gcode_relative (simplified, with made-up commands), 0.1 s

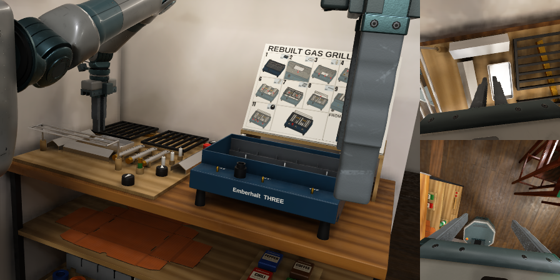R 668 -95 361, 0 0 -100, 0 -100 0, 128. L -108 769 82, -1 0 -100, 13 99 0, 16. Base. Camera 644 -469 468, -26 92 -27, 95 29 8

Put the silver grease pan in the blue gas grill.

T2 G91 G1 X0.9 Y-1.1 Z-10.0 A-0.1 B-0.2 C0.0 S15.7
